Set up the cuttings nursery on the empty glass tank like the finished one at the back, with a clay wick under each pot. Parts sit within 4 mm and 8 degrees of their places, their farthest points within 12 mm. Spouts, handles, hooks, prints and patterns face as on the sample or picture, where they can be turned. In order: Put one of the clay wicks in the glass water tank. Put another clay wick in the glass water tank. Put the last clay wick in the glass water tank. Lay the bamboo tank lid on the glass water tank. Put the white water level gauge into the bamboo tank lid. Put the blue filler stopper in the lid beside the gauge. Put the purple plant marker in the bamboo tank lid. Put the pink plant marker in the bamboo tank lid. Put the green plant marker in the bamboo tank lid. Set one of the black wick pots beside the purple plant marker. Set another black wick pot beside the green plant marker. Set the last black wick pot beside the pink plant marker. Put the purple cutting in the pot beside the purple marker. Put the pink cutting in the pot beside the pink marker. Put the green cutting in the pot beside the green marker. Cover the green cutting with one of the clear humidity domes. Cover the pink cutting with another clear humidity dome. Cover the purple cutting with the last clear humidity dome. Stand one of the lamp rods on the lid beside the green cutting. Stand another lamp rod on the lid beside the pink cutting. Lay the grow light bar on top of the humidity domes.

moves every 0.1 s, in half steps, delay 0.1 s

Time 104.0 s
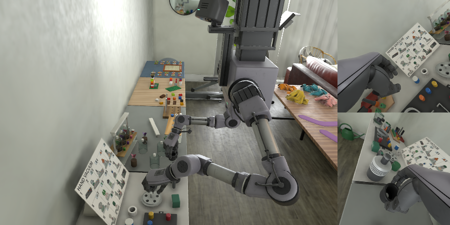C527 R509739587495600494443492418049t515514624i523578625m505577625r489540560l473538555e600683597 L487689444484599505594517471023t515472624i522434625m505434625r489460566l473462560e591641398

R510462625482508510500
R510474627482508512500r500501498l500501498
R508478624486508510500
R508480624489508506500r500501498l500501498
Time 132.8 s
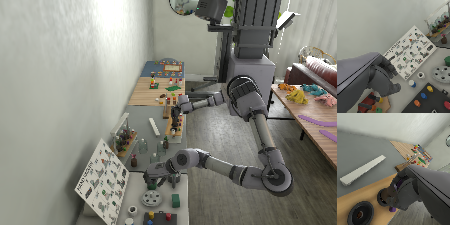C527 R515738682499600499461501592029t515525624i522569625m505569625r488542558l472540553e603668642 L487689455484599505594517470023t515472624i522434625m505434625r489460566l473462560e591641408

R500530500t501504499
R500528500i500497500
R500522500
R500514500
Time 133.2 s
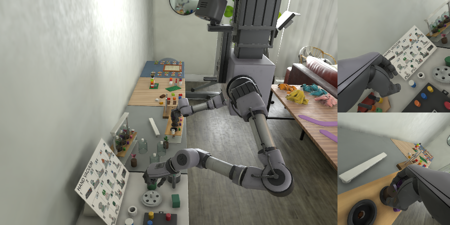C527 R515743682499600499461501592029t515525624i522569625m505569625r488542558l472540553e601671638 L487689455484599505594517470023t515472624i522434625m505434625r489460566l473462560e591641408

hold
hold
hold
Rt500502500i500499500m500499500
Rt500501500i500499500m500499500
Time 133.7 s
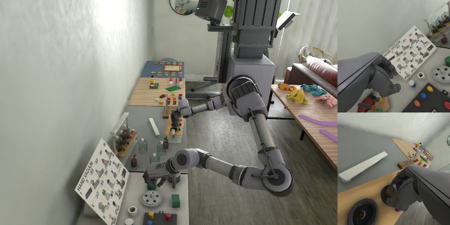C527 R515744682499600499461501592029t515524624i522569625m505569624r488542558l472540553e601671638 L487689455484599505594517470023t515472624i522434625m505434625r489460566l473462560e591641408

Rt500499500i500501500m500501500
hold
Rt500499500i500502500m500502500
Rt500499500i500502500m500502500
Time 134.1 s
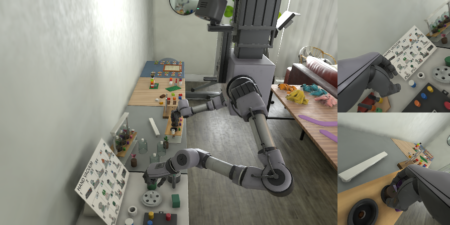C527 R515744682499600499461501592032t515522624i522569625m505570625r488542558l472540553e601671638 L487689455484599505594517470023t515472624i522434625m505434625r489460566l473462560e591641408

Rt500497500i500504500m500503500
Ri500504500m500502500
Rt500499500i500504500m500501500
hold
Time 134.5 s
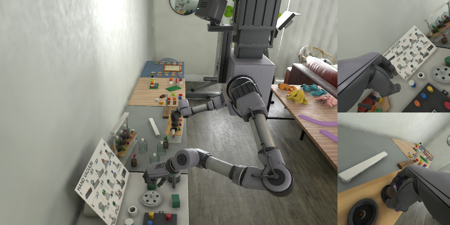C527 R515744682499600499461501592038t515520624i523573625m505573625r488542558l472540553e601671638 L487689455484599505594517470023t515472624i522434625m505434625r489460566l473462560e591641408

R500488500t500498500i500504500m500503500r500499502l500499501
R500468500t500497500i500503500m500504500r500499505l500499504
R500436500i500502500r500499506l500498505
R496404497500498500500r500499505l500499504
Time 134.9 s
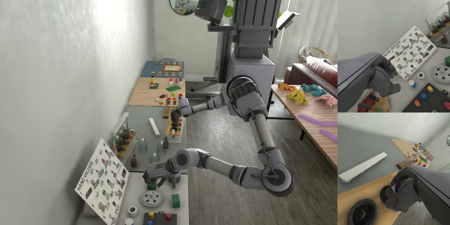C527 R515739682499600499461501592043t515518624i523577625m505576625r489541561l473539555e603668642 L487689455484599505594517470023t515472624i522434625m505434625r489460566l473462560e591641408

R487394480504490503500l500499503
R469408451505476505500r500500502
R451440420509462509500i500499500m500500501
R438478402510452514500
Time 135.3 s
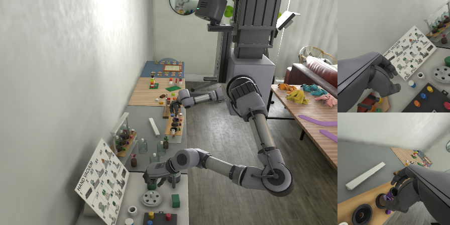C527 R510719675496600502450496586045t515517624i523577625m505577625r489540565l473537559e607663647 L487689455484599505594517470023t515472624i522434625m505434625r489460566l473462560e591641408

R435508393512448514500
R433520393512448514500
R431522395510448512500
R429522392510446512500
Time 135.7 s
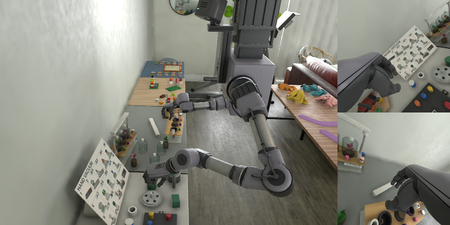C527 R495720652485599507423483561044t515517624i523576625m505577626r489540566l473537559e603678624 L487689455484599505594517470023t515472624i522434625m505434625r489460566l473462560e591641408

R429522392509446507500
R432522397506446503500
R427522394504444501500
R429522394505448497500
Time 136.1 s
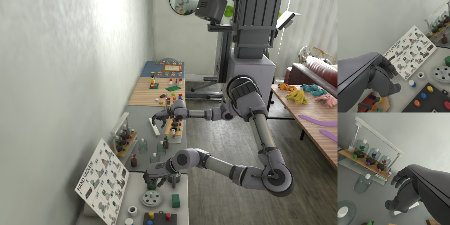C527 R478725627478597505404478519044t515517624i523576625m505577626r489540566l473537559e591684605 L487689455484599505594517470023t515472624i522434625m505434625r489460566l473462560e591641408

R429520394503448492500
R425520392502446488500
R425520394502446484500
R427520394501446482500
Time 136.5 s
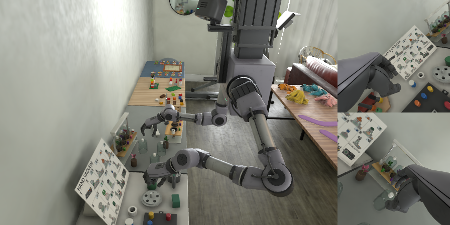C527 R464729607484599502402484485044t515517624i523576625m505577626r489540566l473537559e571685593 L487689455484599505594517470023t515472624i522434625m505434625r489460566l473462560e591641408

R426518396501446482500
R430518401503448482500
R445522417502460486500
R464528444501474490500
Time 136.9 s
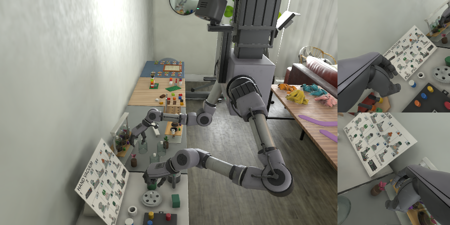C527 R449733585497600500414497449044t515517624i523576625m505577626r489540566l473537559e547677585 L487689455484599505594517470023t515472624i522434625m505434625r489460566l473462560e591641408

R485526478501488496500
R495516493
R500506500500500500500
hold
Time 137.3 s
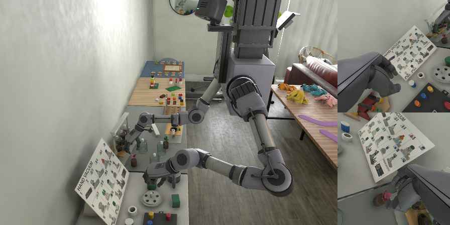C527 R446738580500600500419500442044t515517624i523576625m505577626r489540566l473537559e542674585 L487689455484599505594517470023t515472624i522434625m505434625r489460566l473462560e591641408

hold
R502520500
R502542500
R500558500
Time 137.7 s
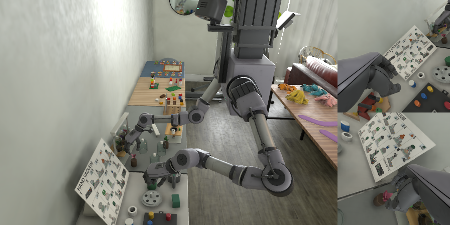C527 R446741580500600500419500442044t515517624i523576625m505577626r489540566l473537559e541674585 L487689455484599505594517470023t515472624i522434625m505434625r489460566l473462560e591641408

R500566500
R500564500
R500554500t500502500i500499500m500498500
R500532500t500505500i500495500m500494500
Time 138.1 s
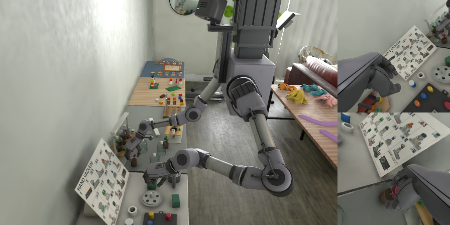C527 R446754580500600500419500442044t515517624i523576625m505577626r489540566l473537559e535670587 L487689455484599505594517470023t515472624i522434625m505434625r489460566l473462560e591641408

R500512500
Rt500505500i500495500m500494500
Rt500499500i500496500m500499499
Ri500496500
